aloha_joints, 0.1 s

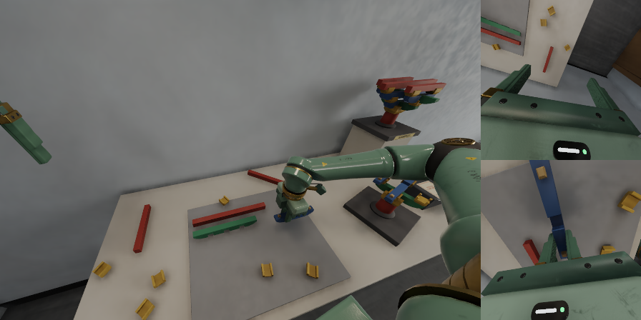R joints 88 67 -106 120 -130 86 128, 380 -310 94, 0 -1 -100, -99 12 0, 19. L joints 141 41 -115 90 163 -120 84, 471 250 440, 0 0 -100, 0 100 0, 110. Torso joints 349. Base. Head -23 38. Camera 142 -33 598, 73 -31 -62, -39 -92 0
[2.467, 0.717, -2.012, 1.571, 2.849, -2.086, 1.468, 1.00, 1.538, 1.171, -1.845, 2.100, -2.272, 1.494, 2.239, 0.17, 0.349, 0.000, 0.000, 0.000, -0.400, 0.662]

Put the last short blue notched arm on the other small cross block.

[2.468, 0.717, -2.012, 1.572, 2.849, -2.086, 1.469, 1.00, 1.604, 1.300, -1.834, 2.149, -2.240, 1.555, 2.089, 0.00, 0.349, 0.000, 0.000, 0.000, -0.400, 0.662]
